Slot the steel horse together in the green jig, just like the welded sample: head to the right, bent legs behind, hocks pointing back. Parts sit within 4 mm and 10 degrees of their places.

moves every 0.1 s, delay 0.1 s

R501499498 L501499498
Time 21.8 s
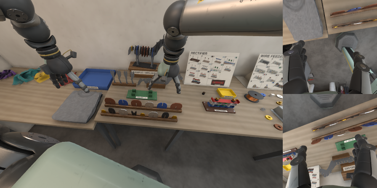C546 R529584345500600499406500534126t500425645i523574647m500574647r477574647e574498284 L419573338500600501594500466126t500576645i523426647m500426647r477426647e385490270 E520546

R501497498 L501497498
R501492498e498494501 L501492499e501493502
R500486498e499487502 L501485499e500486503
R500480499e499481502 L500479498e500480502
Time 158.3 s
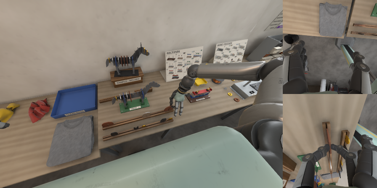C553 R559662346478596481529488405000t500492644i523585642m500508646r477586642e618552315 L373572274500600500596500527126t500576645i523426647m500426647r477426647e384488198 E484553

hold
R500496499i500496502
R500493499
R500489498
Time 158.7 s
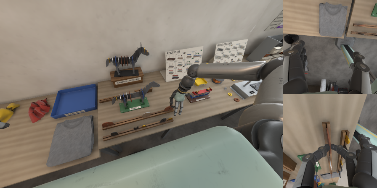C553 R559661346478596481529488405000t500492644i523580644m500508646r477582644e618551315 L373572274500600500596500527126t500576645i523426647m500426647r477426647e384488198 E484553

R498485499500501500500
R489476500500508500500
R478468502500515501500
R467462504500522501500
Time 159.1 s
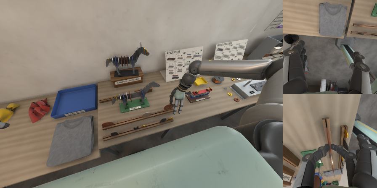C553 R554652347476596484518488402000t500492644i523578645m500508646r477582644e620549313 L372572273500600500596500527126t500576645i523426647m500426647r477426647e384488198 E484553

R460460504499527501500
R456461505499528502500
R454461506500529502500e488489511
R453462505500530502500e486486514
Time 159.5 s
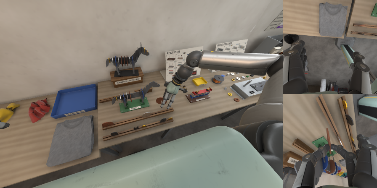C553 R535635350470595495478487403000t500492644i523578645m500508646r477582644e617545316 L372572274500600500596500527126t500576645i523426647m500426647r477426647e384488198 E484553

R453462505501530502500e482486517
R453462505501529502500e474484521
R454462505500529502500e469481523
R453463505500530502500e460479525
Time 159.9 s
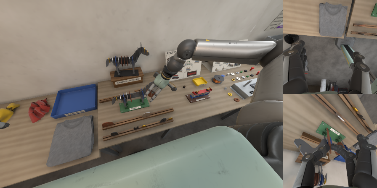C553 R515619353469595509439487422000t500492644i523578645m500508646r477582644e607538324 L373572274500600500596500527126t500576645i523426647m500426647r477426647e384488198 E484553

R451465505501530502500e454476525
R448471506501529502500
R448481506501528502500
R456504505501525501500
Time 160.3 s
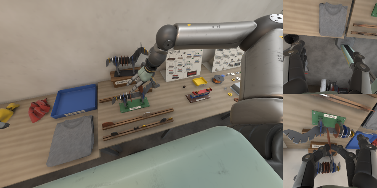C553 R493608356474594523412487455000t500492644i523578645m500508646r477582644e584529335 L373572273499600500596500527126t500576645i523426647m500426647r477426647e384488198 E484553

R469525503501519501500
R485529502501510501500
R498522500
R504512499
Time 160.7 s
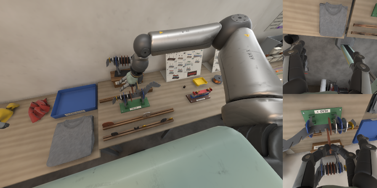C553 R485618357478594528405487471000t500492644i523578645m500508646r477582644e572533339 L373572273500600500596500527126t500576645i523426647m500426647r477426647e385488198 E484553

hold
R501499498500500500500
hold
hold
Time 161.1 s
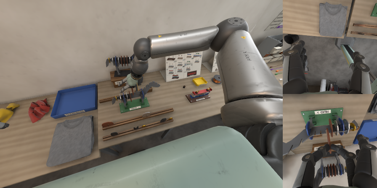C553 R484619357478594528405487471000t500492644i523578645m500508646r477582644e571534339 L373572273500600500596500527126t500576645i523426647m500426647r477426647e384488198 E484553

hold
hold
R504499500
hold
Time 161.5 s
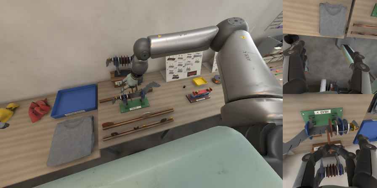C553 R485619357478594528405487471000t500492644i523578645m500508646r477582644e572534339 L373572273500600500596500527126t500576645i523426647m500426647r477426647e385488198 E484553

R503499499
hold
hold
R501499499
R502500499
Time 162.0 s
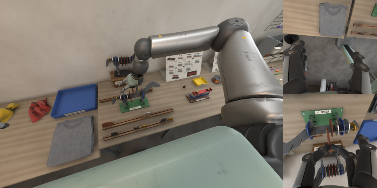C553 R485619357478594528405487471000t500492644i523578645m500508646r477582644e572534339 L373572273500600500596500527126t500576645i523426647m500426647r477426647e385488198 E484553

R502502499
R502502499
R502502500500499499500
R502502500e497498500
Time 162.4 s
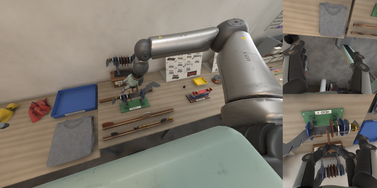C553 R485620357478594528405487471000t500492644i523578645m500508646r477582644e572535339 L373572273500600500596500527126t500576645i523426647m500426647r477426647e385488198 E484553

R501503499500500500500
R501504499
R502505499
R502505499
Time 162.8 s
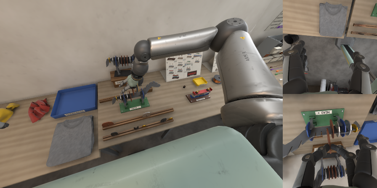C553 R485622357479594527405487470000t500492644i523578645m500508646r477582644e572535340 L373571273500600500596500527126t500576645i523426647m500426647r477426647e385488198 E484553

R501504499
R501504499
R501505499
R502505498
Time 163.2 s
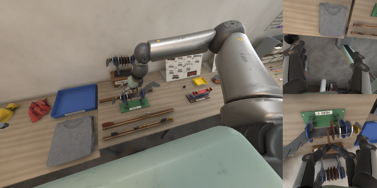C553 R485625357479594527405487470000t500492644i523578645m500508646r477582644e571537340 L373571273500600500596500527126t500576645i523426647m500426647r477426647e385488198 E484553

R502505498
R502504499
R501504500
R501504499
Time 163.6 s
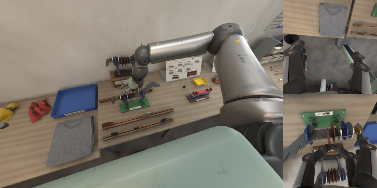C553 R486627357479594527405487470000t500492644i523578645m500508646r477582644e571538340 L373571273500600500596500527126t500576645i523426647m500426647r477426647e385488198 E484553

R501505499
R501505499
R501504499
R502504499
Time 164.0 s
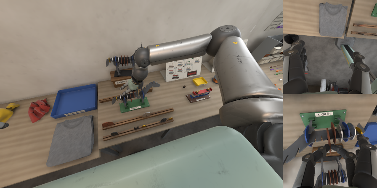C553 R485630357479594527405487470000t500492644i523578645m500508646r477582644e571540340 L373571273500600500596500527126t500576645i523426647m500426647r477426647e385488198 E484553

R502504499
R502504499
R501504499
R501505499
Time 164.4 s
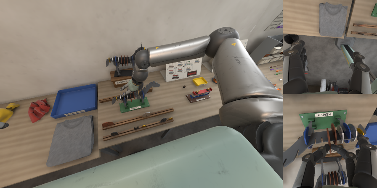C553 R486632357479594527405487470000t500492644i523578645m500508646r477582644e571541341 L373571273500600500596500527126t500576645i523426647m500426647r477426647e385488198 E484553

R501505499
R502505499
R502504499
R501504499
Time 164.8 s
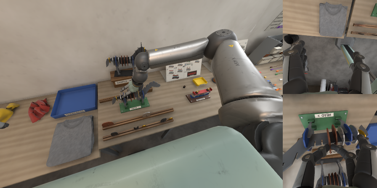C553 R486635357479594527405487470000t500492644i523578645m500508646r477582644e571543341 L373572273500600500596500527126t500576645i523426647m500426647r477426647e385488198 E484553

R501504499
R501505499
R502505499
R502504499
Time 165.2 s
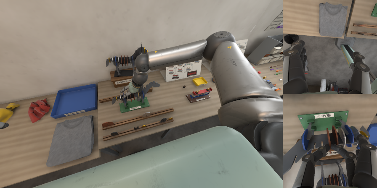C553 R485637357479594527405487470000t500492644i523578645m500508646r477582644e570544341 L373571273500600500596500527126t500576645i523426647m500426647r477426647e385488198 E484553

hold
hold
R501499499
hold
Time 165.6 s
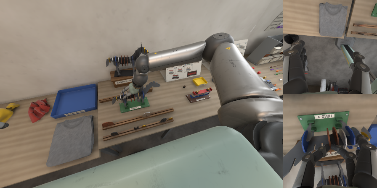C553 R486638357479594527405487470000t500492644i523578645m500508646r477582644e570545341 L373571273500600500596500527126t500576645i523426647m500426647r477426647e385488198 E484553

hold
R500498499e498496500
hold
hold
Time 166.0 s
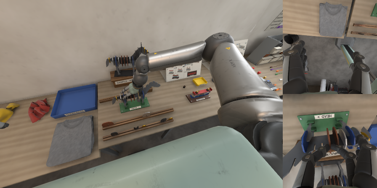C553 R485638357479594527405487470000t500492644i523578645m500508646r477582644e570544341 L373571273500600500596500527126t500576645i523426647m500426647r477426647e385488198 E484553

hold
hold
R501501499t500509496m500485493
R500502499t500503499m500495498
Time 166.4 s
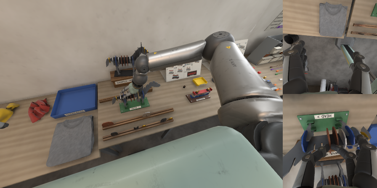C553 R485638357479594527405487470000t500492644i523578645m500508646r477582644e570544341 L373571273500600500596500527126t500576645i523426647m500426647r477426647e385488198 E484553

Rt500499500m500501500
hold
R502499499m500501500
Rt500500499
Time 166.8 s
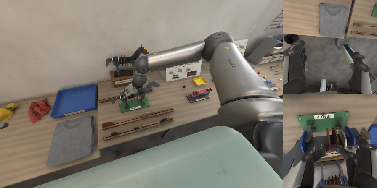C553 R485639357479594527405487470002t500490645i523578645m500510646r477582644e570544341 L373571273500600500596500527126t500576645i523426647m500426647r477426647e385488198 E484553

R503498500t500497499m500503499
R503497500t500491500i500509495m500508500r500508495
R503495500i500514492r500512492
R502492499500499500500i500514492m500504501r500513492
